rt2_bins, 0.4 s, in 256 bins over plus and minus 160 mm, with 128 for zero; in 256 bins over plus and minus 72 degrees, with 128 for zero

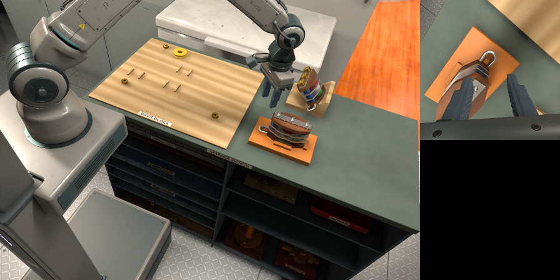R 427 -477 968, 0 -1 -100, 74 67 -1, 41. Base. Camera -315 -535 1585, 62 20 -76, 38 -92 7

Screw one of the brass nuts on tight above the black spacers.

0 128 170 118 128 128 175 161 128 128 128
